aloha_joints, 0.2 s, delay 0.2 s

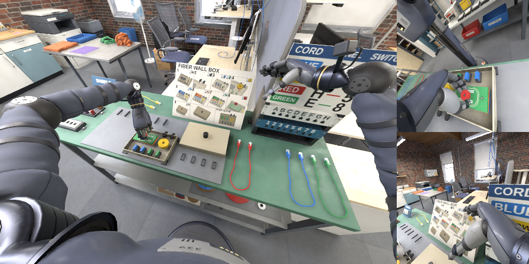R joints 56 44 -31 108 -107 58 -131, 586 -114 333, 12 75 -66, 95 11 30, 96, tips 15 -12 123, 21 106 124, 4 106 125, -13 107 122, -28 104 102. L joints 86 53 -102 70 120 -100 -134, 478 367 57, 0 -1 -100, 86 51 0, 20, tips 15 -29 125, 24 -64 125, 6 -63 125, -10 -43 56, -22 -42 51. Torso joints 705. Base. Camera 126 17 563, 64 14 -76, 21 -98 0
[1.494, 0.924, -1.781, 1.223, 2.095, -1.746, -2.341, 0.21, 0.015, -0.029, 0.125, 0.024, -0.064, 0.125, 0.006, -0.063, 0.125, -0.010, -0.043, 0.056, -0.022, -0.042, 0.051, 0.982, 0.768, -0.542, 1.889, -1.873, 1.012, -2.289, 1.00, 0.015, -0.012, 0.123, 0.021, 0.106, 0.124, 0.004, 0.106, 0.125, -0.013, 0.107, 0.122, -0.028, 0.104, 0.102, 0.705, 0.000, 0.000, 0.000]

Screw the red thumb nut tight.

[1.484, 1.103, -1.762, 1.349, 2.235, -1.442, -1.857, 0.33, 0.015, -0.023, 0.124, 0.024, -0.070, 0.125, 0.006, -0.069, 0.125, -0.010, -0.041, 0.057, -0.022, -0.042, 0.053, 0.989, 0.767, -0.542, 1.890, -1.873, 1.017, -2.284, 1.00, 0.015, -0.012, 0.123, 0.021, 0.106, 0.124, 0.004, 0.106, 0.125, -0.013, 0.107, 0.122, -0.028, 0.104, 0.102, 0.703, 0.000, 0.000, 0.000]
